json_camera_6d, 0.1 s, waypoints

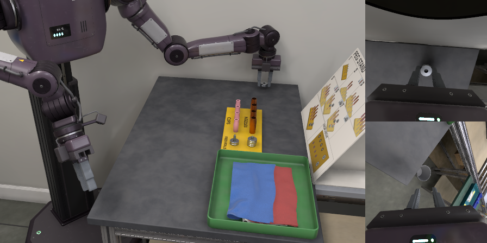R -230 157 1036, 33 94 7, 52 -12 -84, 31. L 334 -157 1730, 3 82 58, 98 8 -16, 29. Base. Camera 1604, -1 -86 -51
{"right": {"position": [-0.230, 0.157, 1.036], "rotation": [0.787, -0.315, 0.531, 0.522, -0.121, -0.845], "gripper": 0.031}, "left": {"position": [0.334, -0.157, 1.730], "rotation": [0.172, -0.574, 0.800, 0.985, 0.077, -0.156], "gripper": 0.029}, "base": [0.000, 0.000, 0.000]}

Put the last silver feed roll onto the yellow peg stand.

{"right": {"position": [-0.230, 0.157, 1.036], "rotation": [0.787, -0.317, 0.530, 0.518, -0.127, -0.846], "gripper": 0.031}, "left": {"position": [0.336, -0.145, 1.688], "rotation": [0.181, -0.577, 0.797, 0.983, 0.086, -0.161], "gripper": 0.000}, "base": [0.000, 0.000, 0.000]}
